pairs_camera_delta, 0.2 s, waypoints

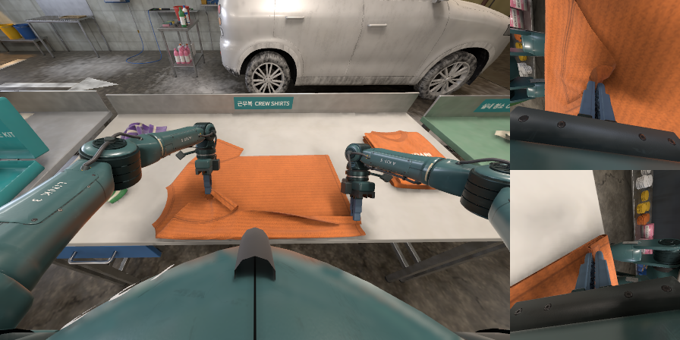R 332 153 587, 0 100 8, 0 8 -100, 3. L -170 74 647, 0 97 24, -1 -24 97, 3. Base. Head 0 48. Camera 1391, 0 -67 -74

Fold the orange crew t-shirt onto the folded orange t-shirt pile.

R: position x=+0 y=+0 z=+2 rotation rx=-1.0 ry=-0.3 rz=-0.4 grip=-3 | L: position x=+0 y=+5 z=+8 rotation rx=-0.7 ry=+0.3 rz=+0.4 grip=-3 | base forward=+0 left=+0 turn_left=+0.0 | head pan=-0.1 tilt=+0.0
